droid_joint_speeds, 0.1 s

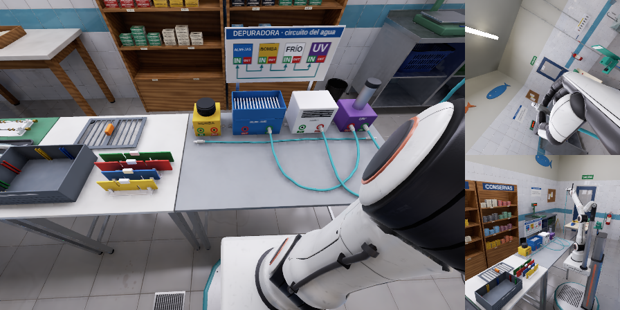R joints 44 -4 57 -41 39 110, 472 -443 907, 91 -38 15, -39 -92 0, 3, tips 25 49 155, 26 82 156, 9 64 89, -15 61 79, -31 60 72. Torso joints 478. Base. Head -2 52. Camera 15 152 688, 62 -2 -79, -3 -100 0

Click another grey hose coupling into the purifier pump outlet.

[-0.21, -0.14, 0.14, -0.31, 0.48, -0.24, 1.00, 0.000, 0.000, 0.000, 0.000, 0.000, 0.000, 0.000, 0.000, 0.000, 0.000, 0.000, 0.000, 0.000, 0.000, 0.000, 0.000, 0.000, 0.000, 0.00, 0.00, 0.00]
